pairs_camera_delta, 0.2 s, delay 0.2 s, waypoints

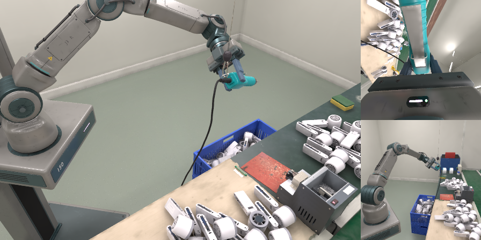R 163 -113 829, 23 88 -42, 67 -46 -58, 41. Camera 1593, 1 -78 -63

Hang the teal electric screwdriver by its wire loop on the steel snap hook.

position x=+4 y=-4 z=-4 rotation rx=+3.4 ry=+6.3 rz=-1.4 grip=-41
